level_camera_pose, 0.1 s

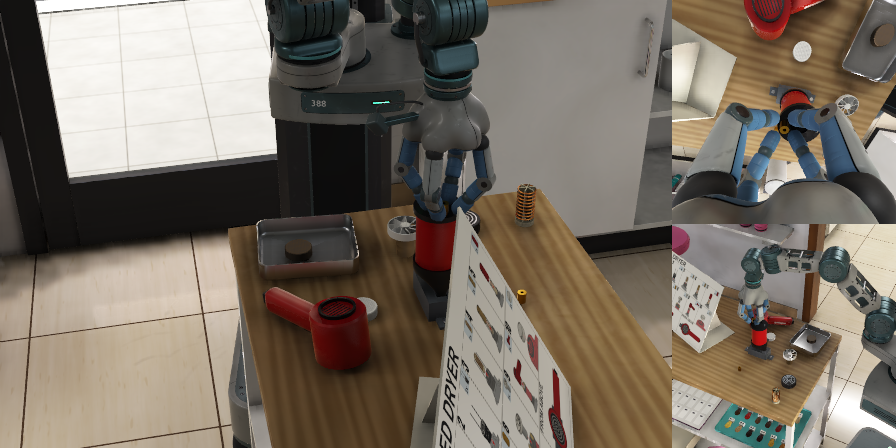R 123 717 1183, 0 100 0, 39 0 92, 23, tips 0 -21 157, 21 0 157, 0 21 158, -21 0 157. Base. Camera 901, -1 53 84, 100 3 0
R531679546500600500539500592023t500500500i500500500m500500500r500500500 B500500500

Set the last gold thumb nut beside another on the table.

R531679546500600500556500583023
